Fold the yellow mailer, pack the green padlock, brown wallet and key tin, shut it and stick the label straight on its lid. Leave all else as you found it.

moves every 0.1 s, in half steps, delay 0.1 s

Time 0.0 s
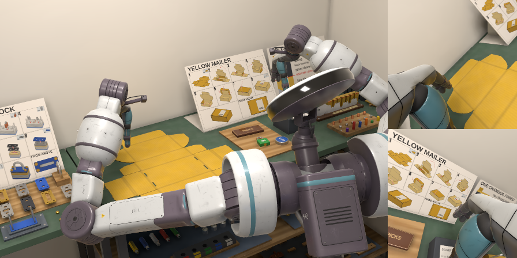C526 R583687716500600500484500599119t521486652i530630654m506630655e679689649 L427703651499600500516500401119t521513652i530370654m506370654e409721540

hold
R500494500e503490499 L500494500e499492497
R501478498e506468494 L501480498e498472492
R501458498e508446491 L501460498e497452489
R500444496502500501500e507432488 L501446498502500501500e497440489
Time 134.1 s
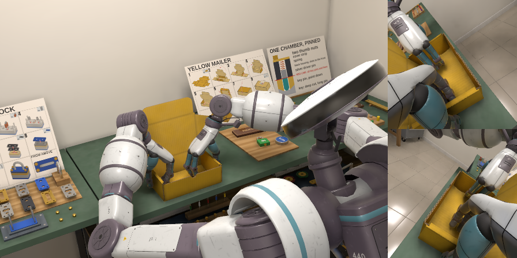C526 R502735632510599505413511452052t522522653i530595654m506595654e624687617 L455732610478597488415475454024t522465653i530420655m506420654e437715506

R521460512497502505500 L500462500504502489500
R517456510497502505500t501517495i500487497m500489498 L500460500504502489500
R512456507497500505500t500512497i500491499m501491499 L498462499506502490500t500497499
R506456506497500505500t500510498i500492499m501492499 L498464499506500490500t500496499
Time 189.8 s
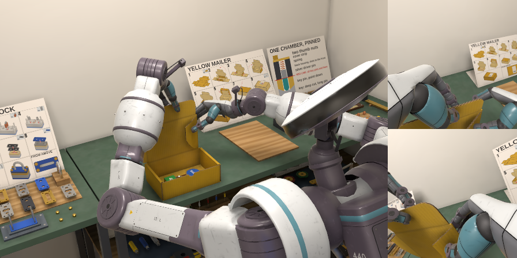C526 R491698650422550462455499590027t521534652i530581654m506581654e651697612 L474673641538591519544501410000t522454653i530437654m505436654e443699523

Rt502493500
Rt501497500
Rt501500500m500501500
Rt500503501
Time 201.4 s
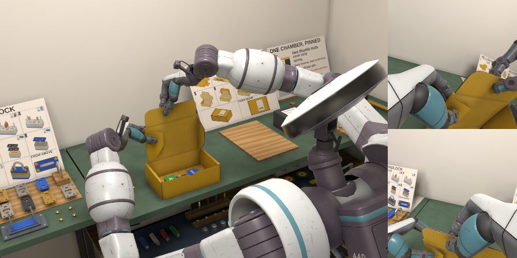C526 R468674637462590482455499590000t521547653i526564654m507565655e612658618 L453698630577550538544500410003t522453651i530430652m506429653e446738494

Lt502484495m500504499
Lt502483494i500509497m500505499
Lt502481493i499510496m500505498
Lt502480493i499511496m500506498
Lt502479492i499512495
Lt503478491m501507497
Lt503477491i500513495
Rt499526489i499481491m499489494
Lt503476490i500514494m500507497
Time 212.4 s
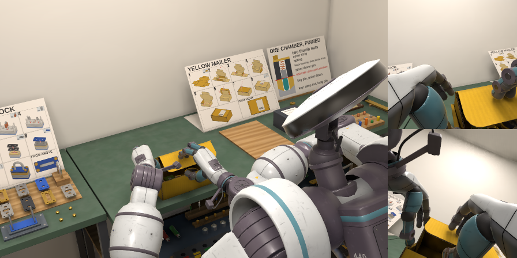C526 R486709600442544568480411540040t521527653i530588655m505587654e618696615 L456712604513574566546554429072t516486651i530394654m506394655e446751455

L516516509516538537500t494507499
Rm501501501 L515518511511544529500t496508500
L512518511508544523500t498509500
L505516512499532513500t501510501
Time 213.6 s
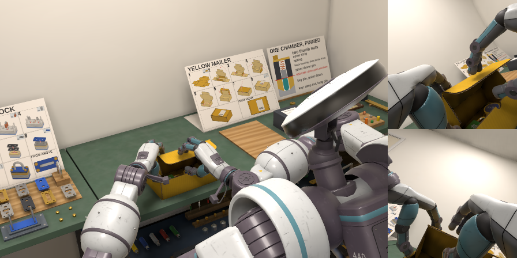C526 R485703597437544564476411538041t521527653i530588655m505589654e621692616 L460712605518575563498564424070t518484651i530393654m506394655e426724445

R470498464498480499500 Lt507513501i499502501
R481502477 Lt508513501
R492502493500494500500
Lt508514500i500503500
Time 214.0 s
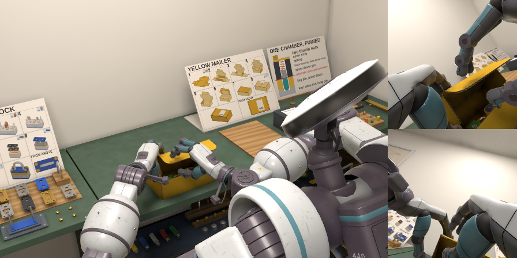C526 R480701590430544556472411535041t521527653i530588655m505589654e619690616 L460712605517575563498565424070t520484651i529393655m506394655e426724445

hold
Lt508515500
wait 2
R501504505 Li501502500
Lt505514500
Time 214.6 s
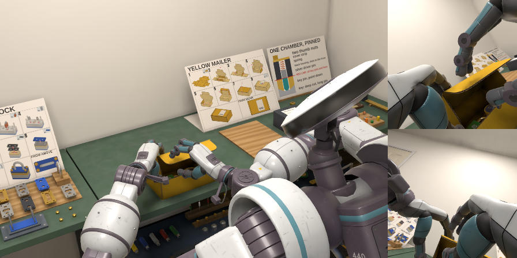C526 R480701590430544556471411535041t521527653i530588655m505589654e620690616 L460712605517575564498565424070t523485651i529394655m506394655e426724445

R501502505
Lt505513500
hold
Lt504513500
R500506500 Lt504514500
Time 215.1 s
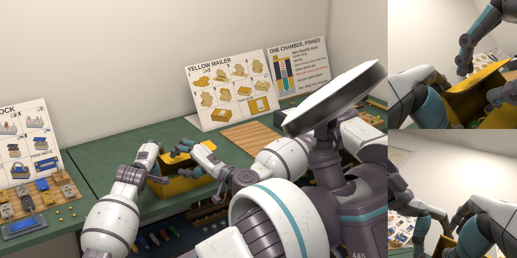C526 R480701591430544556471411535041t521527653i530588655m505589654e621690616 L460712605518575564498565424070t523485651i530394655m506394655e426724445

R500516496499498502500e501508498 L503520502501498498500
R500528493e501514498 L504522500
R498534499499498502500e500518496 L503522502501498498500t503514500
R494536506e499516497 Lt501512502m500501500
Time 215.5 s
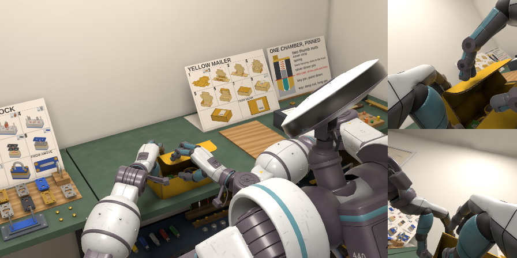C526 R480705589429544555472411535041t521527653i530588655m505589654e621691616 L460712605517575564499565424069t523483650i530394655m506394655e426724445

R492536514497500498500e501512498 Lt499505503i499503500m500502500
R491534516e499510497 Lt499501503i499505500m500503500
R489530519496500495500
R487528523496500495500m501499500 Lt500503501i500505500m500504500
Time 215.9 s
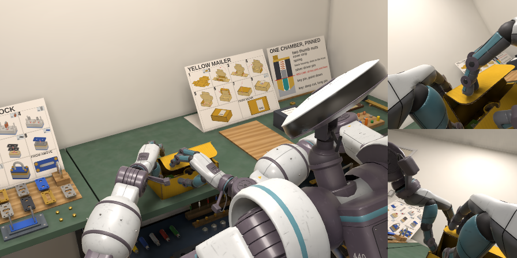C526 R479711591429545554471411536041t521527653i530588655m505589654e620694615 L460713604517575564499565424062t522479653i529397655m506396655e426725445

R485526526493500496500 L500518507t500504501i500505500m500505500
R485524526 Lt499510501i500498500m500501500
R484518523497500498500 Lt500506501i500504500m500505500
R485516522e499498502 Lt500514501i500495500m500494500
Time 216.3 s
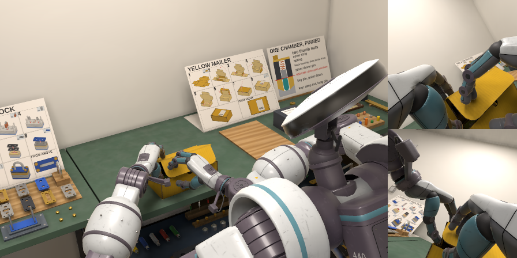C526 R477715595430548553469413539039t521527653i530588655m507586653e621696615 L461713605517575564499565424055t521475653i529399655m506400655e427725445

R487514518m499503502e495494501 Lt500512501i500499500m500499500
R490512517 Lt501519501i500495500m500494500
R493508512m499505503 Lt501523500i500496499m500496499
Lt501526500i500496500
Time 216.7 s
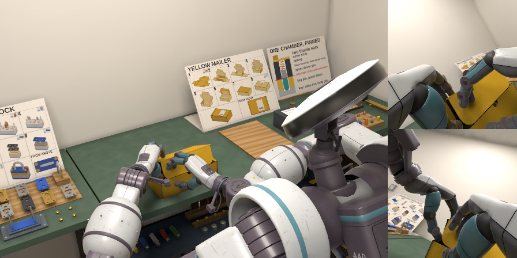C526 R475717598430548553469413539039t521527653i530588655m506586654e620695615 L461713605517574565499566425058t521475653i529397655m506397655e427726445

Lt501528499m500498500
Rm500504502 Lt502530499
L499518502t502531499
R494508506m500504501 L500522504491498499500t502531498
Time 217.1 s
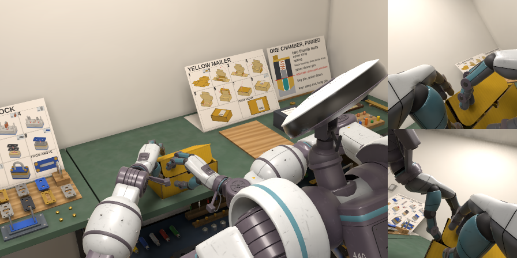C526 R475717598430548553469413539040t521527653i530588655m506588655e620695615 L461712605517574565499566425066t521480652i530394655m506394655e427726445

R494516506 L499526509480494498500t503532498
R494520506 L499528513471494498500t503534497
R495522509 L499530513470496497500t503535497
R495520509 L500532512471500498500t504536496
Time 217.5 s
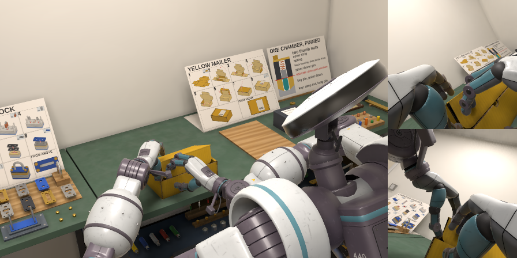C526 R475719598430548553469413539041t521527653i530588655m506589655e620697615 L460713606515581556501557418067t521481653i530394655m506394655e426724450

R496518507 L501534510471500498500
R495516504m499502501 L500536512471500498500t505534496
R495514504 L501538510471500498500t505532497
Re499496502 L502538508479500497500t506529497
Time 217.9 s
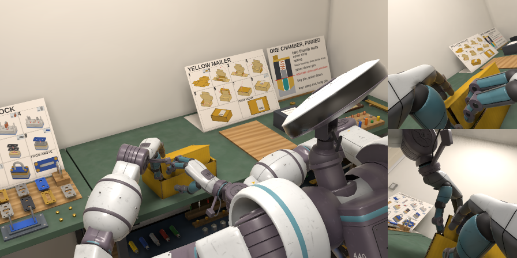C526 R475722598430548553469413539041t521527653i530588655m506590655e620699614 L460714608516590540501541409069t522483652i530394655m506394655e424720459

Rm500501500 L502534504489498499500t506527497
Lt507522498
Rm500500501 Lt506523498
R498502503m500500501 Lt506520499
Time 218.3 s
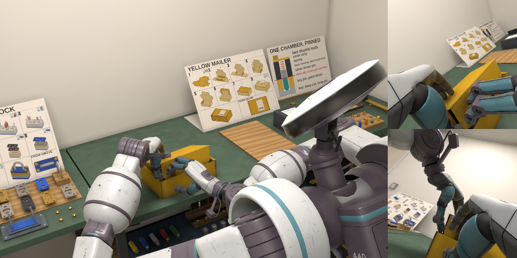C526 R475723598430548553469413539041t521527653i530588655m506589654e620698614 L460715608516593534501534406070t523484650i530393655m506394655e424718464

Lt505521499
R498502503
R504502498 Lt504520500
R511502488 L502526501497500498500i501502500
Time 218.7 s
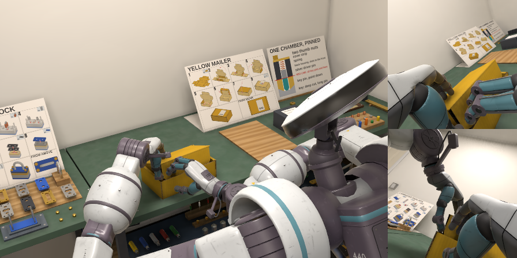C526 R475723598430549553469413539040t521527653i530588655m506588655e620699614 L460715608516593534501534406071t524485650i530393655m506394655e424718464

R519498479e509500501 L501520503484502500500
R526488478498500499500m500501500e512492502 L499512506473504503500t503519500
R549472498495506493500m500500499e537474507 L498510508466508503500i500502499
R572458527492512486500m500499499e560456509 L494506510465512505500t497504500
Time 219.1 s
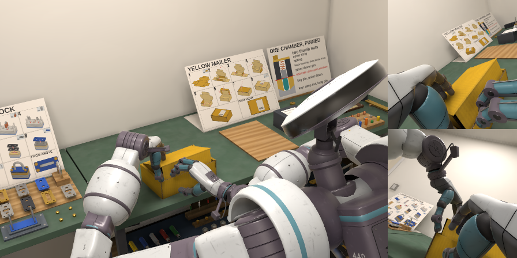C526 R480721594431549553469414540041t521527653i530588655m506589655e622698615 L460716608515596522499523403086t527500650i531394655m506393654e423715468

R581454551489516482500e575440510 L493498508469514510500t495491502i499500500
R579462564489516482500e578440508 L497500505472516512500t495488503i499499501m499501500
R574466572489516482500e579440504 L497504505476516509500t497490502i500499501
R572468576490516481500e579442499 L496510507477512508500
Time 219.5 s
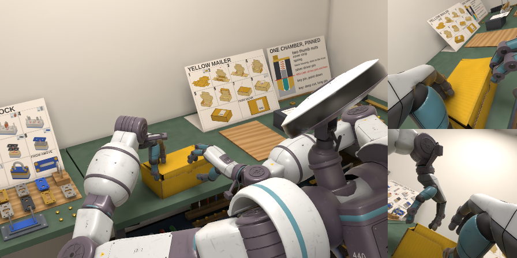C526 R496713604442560556464420549040t521527653i530588655m506588654e635689616 L459716609510599501488502401079t522493652i530394655m506393654e423708480

R572468576489516480500e575440494 L497512505479506509500
R573470578489516482500e575444490 L500512504479502509500
R570472579491516483500e571450488 L500510504483500506500
R567474584492512486500e573458482 L500514504484500504500
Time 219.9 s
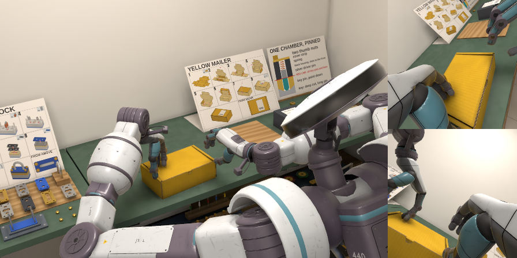C526 R511707619456570556460429558040t521527653i530588655m506588654e651677615 L458717609505599488484489402076t522490653i530394655m506394654e425704489

R562480589494508490500e582468478 L499516502
R562484593e586478471 Lm500500502
R563486591e583486467 L498518499494498499500
R561484590e582486466
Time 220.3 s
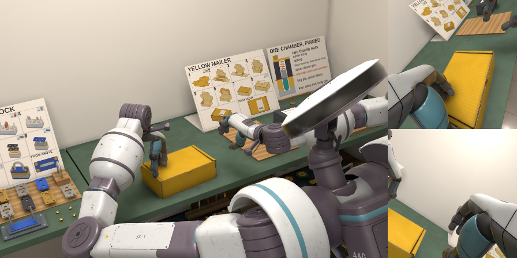C526 R525704637463574556459433562040t521527653i530588655m506588654e667670611 L458716609503599484484485402075t522490653i530394655m506395653e425702492

R560484592e577484466 Li499499499m500499502
R554484586 L497518498m500498503
R535492555
hold
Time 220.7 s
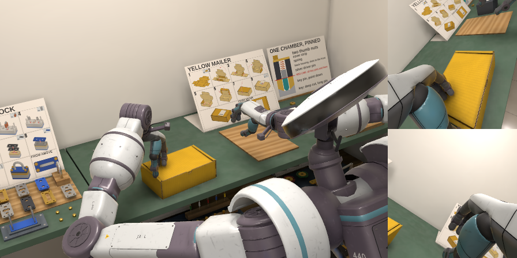C526 R537700654463575556459433562040t521528653i530588655m506588654e681667604 L458716610503599484484485402075t522490653i529394654m506395654e425702493

Lm500497503
Li501500501
Lm500497502
Lm500496502
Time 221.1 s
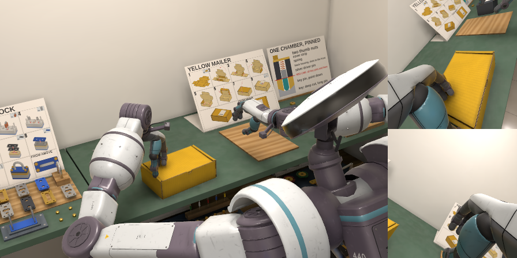C526 R537700654463574556459433562040t521528653i530588655m506588654e683668603 L458716609503599484484485402075t522490653i530393655m506395655e425702493

hold
R496502502
Lm500495502
hold
R498504503 Lm499495502
hold
Lm499494502
R496502502t500499501i500503501m500499499
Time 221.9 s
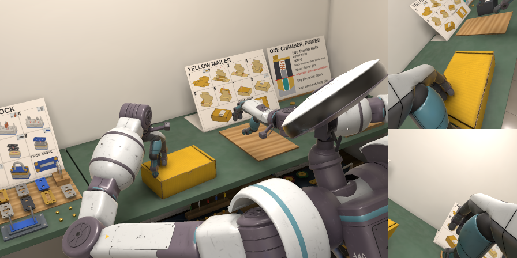C526 R537700655463574556459433562040t521528653i530588655m506588654e683668603 L458716609503599484485485402075t522490653i530393655m506395655e425702492

Rt500489502i498514502m500488493
Rt500476502i495526502m501474473
Rt501470500i493535498m502469451
Rt501471498i494524497m503480451 Lm499494501
Rt500480496i496515496
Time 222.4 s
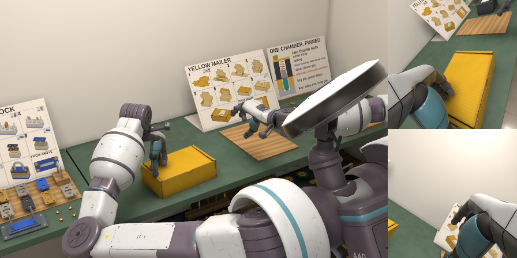C526 R537700654463574556459433562062t521506655i525615657m507561626e683668603 L458716609503599484484485402075t522490653i530393655m506395655e425702492

Rm501499487
Rm500500495 Lm500493502
Ri500501500
hold
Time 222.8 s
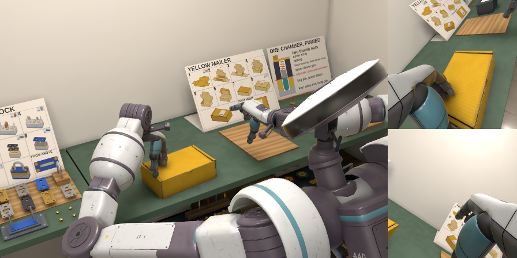C526 R537700654463574556459433562085t521487652i521629653m509554594e683668603 L458716609503599484484485402076t522490653i530393655m506394654e425702492

R508502507t500509502i500497501 L497514501
R531504518499502502500t500513502i500494502 L497504501
R554504526498504503500t500515502i500491502 L497490501
R564504530498506503500t500513500i500490501e551500467 L499474502m499494502
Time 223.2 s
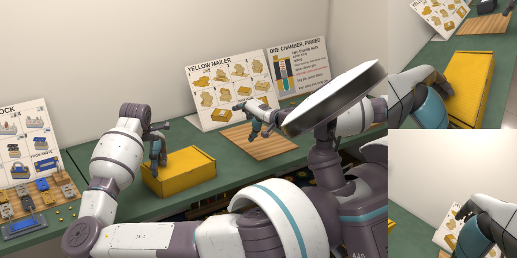C526 R541700656463574556460433563074t521496653i521625654m508555593e685668602 L458716609503599483484484403076t522490653i530393655m506393655e425702493

R566504529499506502500t500511500i500490500e549496466 L490456506495504501500t499496500i500502499m500502500
R566502529499506502500t500510500i500490500e549492466 L469442514494518506500t499492501i500505500m500510499
R565504528496504502500t500510500i500490500 L446450522490528510500t500489501i500508500m500511499
R564502530498504503500t500510500i500490500 L428464533488534514500t500489500i500510500m500510499
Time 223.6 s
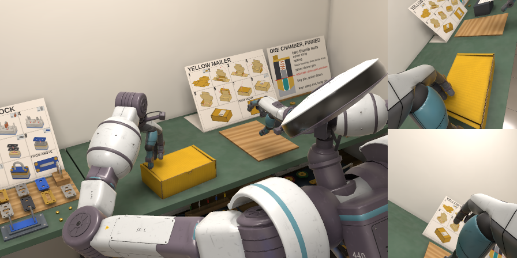C526 R554701662464574557464433565053t522510654i522611655m508555593e695668595 L454707611500598480478480405068t521485653i530397655m506395655e426697497

R564502530499506502500t500510500i500490500 L433478533489530512500t500491500i500511500m500510500
R566504529499506502500t500509500i500490500 L461492519493518508500t500492500i500511500m500511500
R565500528499506502500t500508500i500489500 L487498506t500492500i500511500m500511500
R566500526498504503500t500507500i501489500 Lt500497500i500505500m500506500
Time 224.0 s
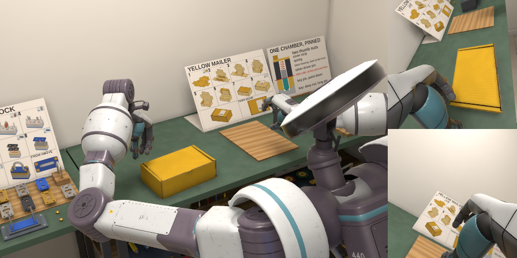C526 R567701668465574557468433567035t521522654i522599655m508555593e704668588 L443703615490596474464472411044t521473654i530410655m506408655e428689506

R563502527498504503500t500500499i500497499 Lt500497500i500505500m500506500
R565504531499506502500t500510498i501489498m500500498e533494466 Lt500501500i500501500m500501500
R564504530499506502500t500499500i500497500m500499500 Lt500494499i500505499m500503499
R565502528499506502500t500501500m500500501 Lt500499500i500501500
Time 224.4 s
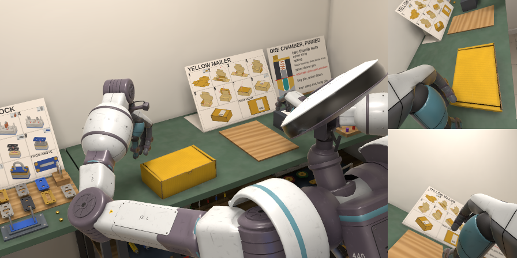C526 R580701674466574558471433569022t521529652i522588654m508555592e712669581 L443703615490596474464472411035t521470654i530416655m506414655e428689506

R566504526498506503500t501510498i501490498m500500498 Lt500498500i500501500
R566500529498506503500t500499500i500499500m500501501 Lt501492498i500505499m500503499
R566502529t500498501i500502501m500500501 Lt500499500i500499500m500501500
R564502530499504502500i499506501
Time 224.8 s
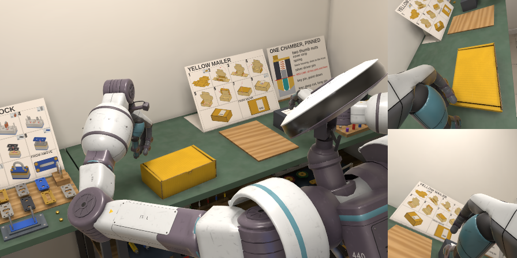C526 R593702679466574558475434570017t522532652i523584654m509554592e718668574 L443703615490596475464472411026t522464652i530420654m506417654e428688506

R564502530499506502500 Li500497501
R565502528498506503500
R564506530498506503500
R560514532499506502500
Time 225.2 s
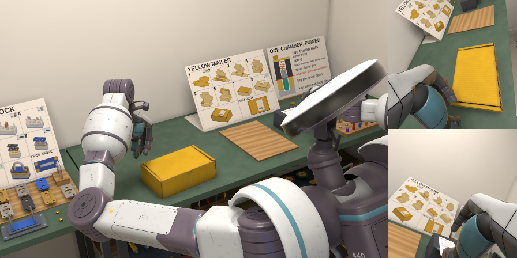C526 R606702685467574558478434572023t521527653i522588654m509554593e722668568 L443703615490596475464472411030t521467653i530417655m506417654e428688506

R549526535499504502500
R529544535
R510556535
R496564532
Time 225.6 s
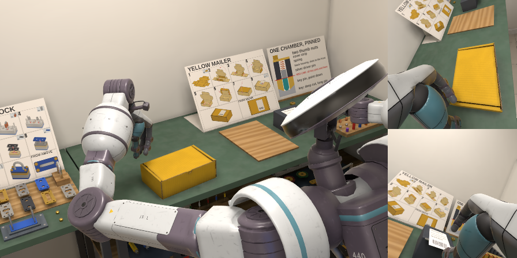C526 R615708691468574559481434573023t521527653i522588654m509554593e724669566 L443703615489596475464472411030t521467653i530417655m506417654e428688506

R490554526
R492532514
hold
hold
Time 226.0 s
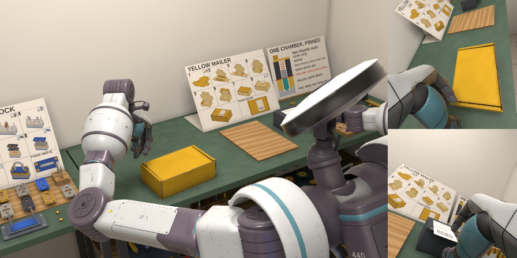C526 R613717696468574559481434573023t521527653i522588654m509554593e720671571 L443703615489596474464472411030t521467653i530417655m506417654e428688506

hold
hold
R501500498 L500500500
R503500499 L501500498
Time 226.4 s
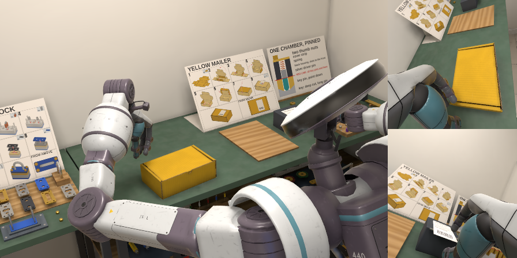C526 R613717696468574559481434573023t521527653i522588654m509554593e720671571 L443703615490596475464472411030t521467653i530417655m506417654e428688506

R504498498
hold
hold
hold
